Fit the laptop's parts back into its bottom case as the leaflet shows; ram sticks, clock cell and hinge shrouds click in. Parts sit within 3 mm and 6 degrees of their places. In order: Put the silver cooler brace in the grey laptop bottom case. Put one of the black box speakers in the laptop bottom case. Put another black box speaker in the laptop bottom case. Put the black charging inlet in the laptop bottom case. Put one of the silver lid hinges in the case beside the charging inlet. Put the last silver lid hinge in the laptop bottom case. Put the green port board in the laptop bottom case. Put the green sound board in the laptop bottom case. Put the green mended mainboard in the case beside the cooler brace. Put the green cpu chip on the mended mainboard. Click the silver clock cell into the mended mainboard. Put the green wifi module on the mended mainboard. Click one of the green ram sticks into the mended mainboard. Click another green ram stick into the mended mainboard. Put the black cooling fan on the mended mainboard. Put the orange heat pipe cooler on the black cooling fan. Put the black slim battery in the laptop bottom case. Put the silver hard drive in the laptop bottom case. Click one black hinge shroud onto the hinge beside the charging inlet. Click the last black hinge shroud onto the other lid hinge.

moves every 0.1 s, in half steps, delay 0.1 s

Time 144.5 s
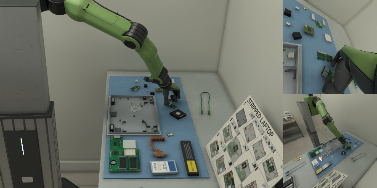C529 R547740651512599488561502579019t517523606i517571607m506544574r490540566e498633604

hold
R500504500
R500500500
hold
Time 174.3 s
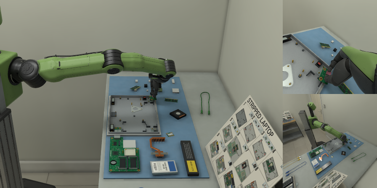C529 R524730654493600499475499597004t515533624i516559625m507545565r490542557e475662601

B451500507
R500502504 B459500505
B468500504
B478500503
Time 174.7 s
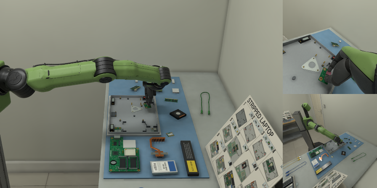C529 R516730634493600500474499596004t515533624i516559625m507545565r490542557e468662580

B489500501
hold
hold
hold
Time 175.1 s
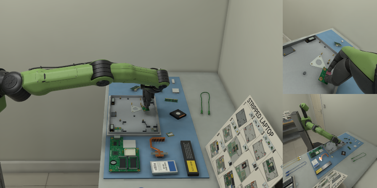C529 R515730631493600499473499596004t515533624i516559625m507545565r490542557e467662578

hold
hold
R500498500
R500492500e500492500
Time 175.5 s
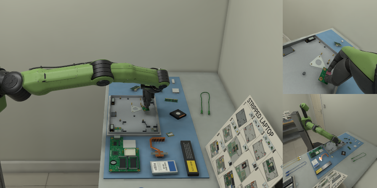C529 R515730631493600499473499596004t515533624i516559625m507545565r490542557e467662578

R500484500e500484500
R498476500e500476500
R498470500e500470500
R498464500e500464500
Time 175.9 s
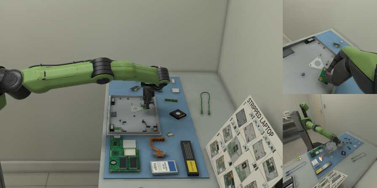C529 R515726631493600499473499596004t515533624i516559625m507545565r490542557e467658578

R498458500e500458500
R498450500e500454500
R500444500e500452502
R500442500e500452502
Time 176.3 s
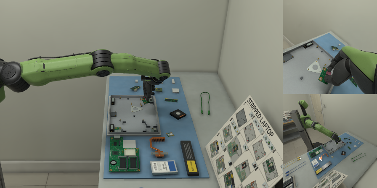C529 R515718631493600499473499596004t515533624i516559625m507545565r490542557e467650578

R498446500e500452502
R498452500e500454500
R498452500e500454500
R498454500e500454500
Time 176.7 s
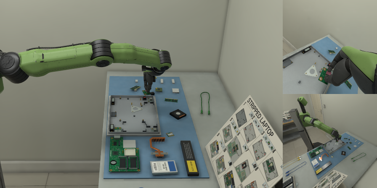C529 R515707631492600499473499596004t515533624i516559625m507545565r490542557e467640578

R498454500e500456500
R498454500e500454500
R498454500e500454500
R498452500e500454500
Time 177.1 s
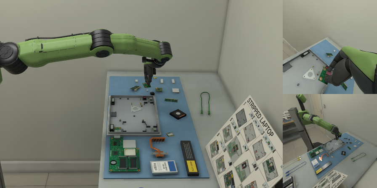C529 R515697631492600499473499596004t515533624i516559625m507545565r490542557e467630578

R498452498e500454500
R498452500e500454500
R498452500e500454500
R498454500e500456500
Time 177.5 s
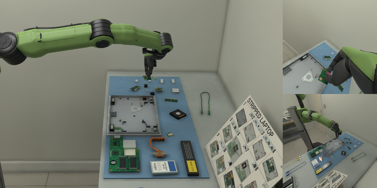C529 R515687631492600499473499596004t515533624i516559625m507545565r490542557e467620578

R498454500e500454500
R498454500e500456500
R498452500e500454500
R498450498e500454500
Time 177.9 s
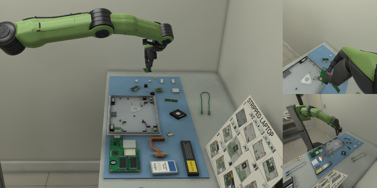C529 R515676631492600499473499596004t515533624i516559625m507545565r490542557e467608578

R498450500e500454500
R498454500e500454500
R498454500e500454500
R498452498e500454500
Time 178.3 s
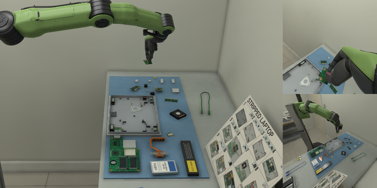C529 R515667631492600499473499596004t515533624i516559625m507545565r490542557e467600578

R498452500e500454500
R498452500e500454500
R498452500e500454500
R498452500e500454500
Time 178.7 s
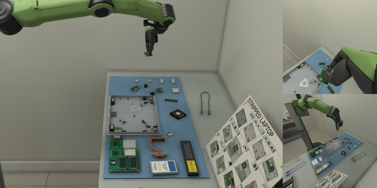C529 R515656631492600499473499596004t515533624i516559625m507545565r490542557e467588578

R498454500e500454500
R498458500e500456500
R498462498e500458498
R500470498e500464498
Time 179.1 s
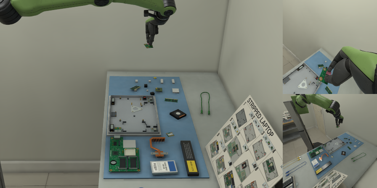C529 R515647631492600499473499596004t515533624i516559625m507545565r490542557e467580578

R500478500e500476500
R500484500e500486500
hold
hold
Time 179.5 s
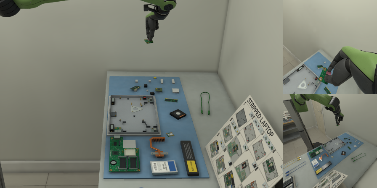C529 R515642631493600499473499596004t515533624i516559625m507545565r490542557e467574578

hold
hold
R500522502506510500500
R498548506512522501500
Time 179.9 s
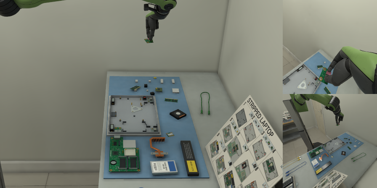C529 R515644631493600501476497597004t515533624i516559625m507545565r490542557e468575576

R496572506518532503500
R496580506522540503500
R494584506522544503500
R492580508520546503500
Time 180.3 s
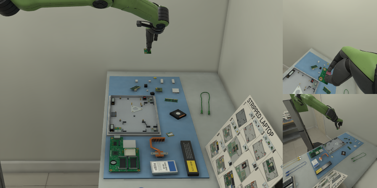C529 R514658633492599515499485599004t515533624i516559625m507545565r490542557e468580567

R492574508518548505500
R490568506518548505500
R490564504516548505500
R488560501516546507500
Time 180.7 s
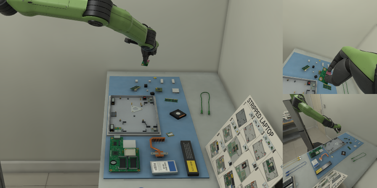C529 R512675635497595530536473589004t515533624i516559625m507545565r490542557e467596553

R486558499514548509500
R486554499514548509500
R486550497511548511500
R486546497510546510500
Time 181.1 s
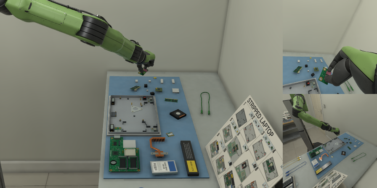C529 R510686634502592539566469568004t515533624i516559625m507545565r490542557e462611545

R486544497509546512500
R486542495509548512500
R484542495507548514500
R482540497507546514500
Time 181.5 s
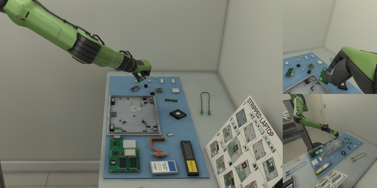C529 R507694634507590543586472543004t515533624i516559625m507545565r490542557e457622543

R484538495507546514500
R484536495505546516500
R484536495505546516500
R482534495503546516500
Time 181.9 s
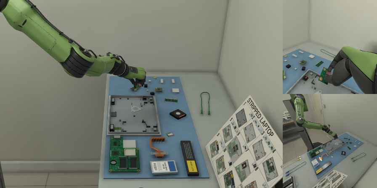C529 R504703633512589544598483506004t515533624i516559625m507545565r490542557e448639545

R480534495503546518500
R478534495501546518500
R480532495501546518500
R480530495499548518500
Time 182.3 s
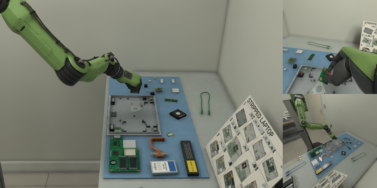C529 R500710631515590541597495476004t515533624i516559625m507545565r490542557e443647550

R478530495499546518500
R474530495497546518500
R474530493495546518500
R474528495495546518500
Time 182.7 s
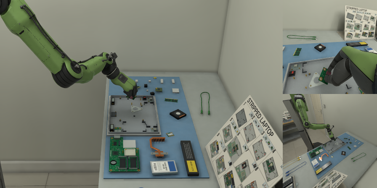C529 R495716630516592535583506445004t515533624i516559625m507545565r490542557e437655559

R474526493493546516500
R472526493493548516500
R470524493491546516500
R468524492489546515500
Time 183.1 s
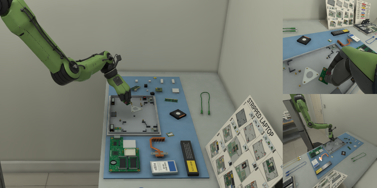C529 R489723628515596524555512417004t515533624i516559625m507545565r490542557e432659574

R466522492487546513500
R464520492485546511500
R462518490483544511500
R462516490484542509500
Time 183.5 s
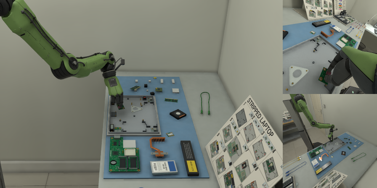C529 R482727626513599511528507404004t515533624i516559625m507545565r490542557e430660584

R468512492486534507500
R476508493490524506500
R486504495494514504500
R492502498496506502500
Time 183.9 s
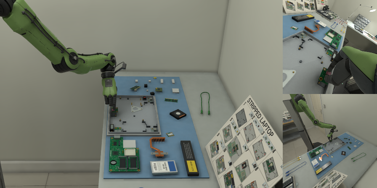C529 R476730624509600499506499400004t515533624i516559625m507545565r490542557e429658594

hold
hold
hold
R500506504502500498500
R498512506504502498500
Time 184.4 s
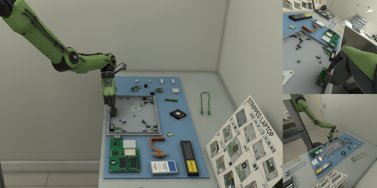C529 R476730624509600499504498400004t515533624i516559625m507545565r490542557e429657595

R498516506
R498518504
R500518502502500502500
R500516500
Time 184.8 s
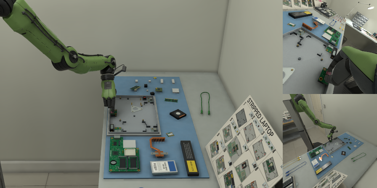C529 R475734624508600501503500400004t515533624i516559625m507545565r490542557e428657598

R500512500
R500510500502500500500
hold
hold
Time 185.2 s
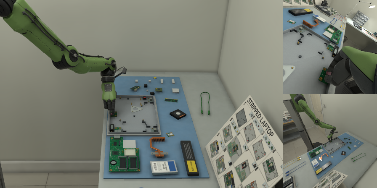C529 R475736624508600502503501400004t515533624i516559625m507545565r490542557e428656599

hold
Rt501506499i501495499m500499500r500500501
Rt500502499i500498499m500500502r500499504
R500498500t500499500i499502500m500497505r500498507
R500492500498500500500t500497500i499504500m499499508r500498507
R498484500r500499505
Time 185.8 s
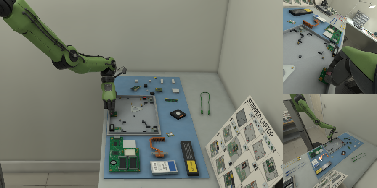C529 R475736624508600501503501400004t515533624i516560625m507543568r490540562e428657599

R496478500498500498500
R494480500m500500502
Rm500500502
R498496500500500500500
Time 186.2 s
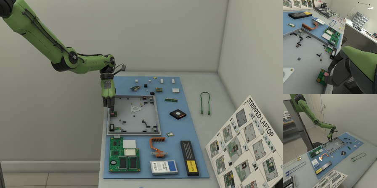C529 R475732624509600500503500400008t515530624i515564625m506543574r490540566e428658596

R500500500
hold
B499500495
B497500481
R500500498 B494500462
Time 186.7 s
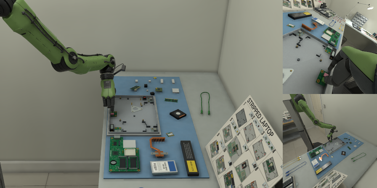C529 R475732623509600500502500400008t515530624i515564625m506543574r490540566e428658595

R500500494500500500500 B491500447
B490500442
R500500498 B491500447
B494500461
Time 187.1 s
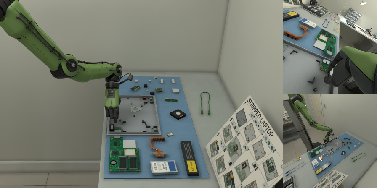C529 R482732595509600498486500401008t515530624i515564625m506543574r490540566e430658575

B497500480
hold
R500498504
hold
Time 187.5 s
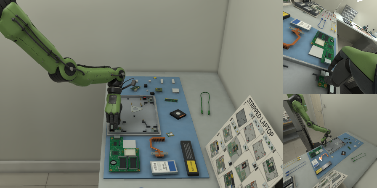C529 R482732590509600498482500402008t515530624i515564625m506543574r490540566e430658571

hold
R498500498
hold
hold
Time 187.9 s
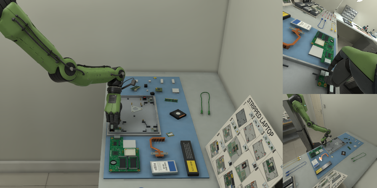C529 R482732590509600498482500402008t515530624i515564625m506543574r490540566e430658572

hold
hold
R519498483502490498500t500496500i500503500
R540496466502478496500t500492500i500507500
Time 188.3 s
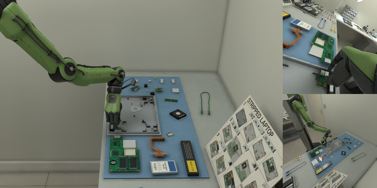C529 R482732590509600498483500401008t515530624i515564625m506543574r490540566e430658572

R561492445504466492500t500493500
R573490435505456486500
R575490432505448482500
R567492437503444480500
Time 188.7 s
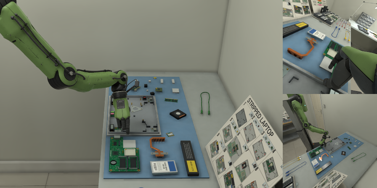C529 R496730578516599504510503401019t515523624i515570625m506543575r490540566e432658559

R557494445505444478500
R548496450507444476500
R538498456507444478500
R528498457507444482500
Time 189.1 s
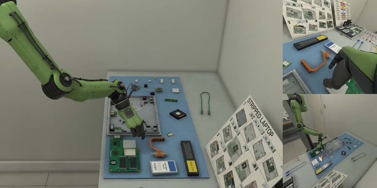C529 R510729567528594519554501416019t515523624i515571625m506543575r490540566e432654533

R516500461507444486500
R506502464508444490500
R494504466506444494500
R484506463502442498500
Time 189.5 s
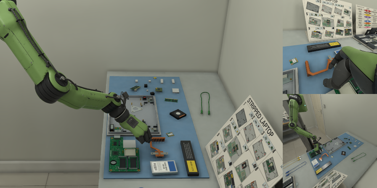C529 R511730560523591534583499445019t515523624i515571625m506543575r490540566e432646517

R476506461500442502500
R468508460498442502500
R464508460496446504500
R462506462496452504500
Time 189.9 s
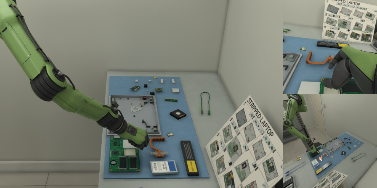C529 R504731551506592538599500483019t515523624i515571625m506543575r490540566e432637507

R467504470496462502500
R475502479498474502500
R485500489500484502500
R492500494
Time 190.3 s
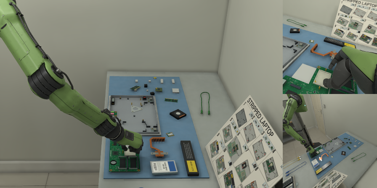C529 R499732547498593537600501504019t515523624i515571625m506543575r490540566e432634504

R498500498500498500500
hold
hold
hold
R498510504500500498500
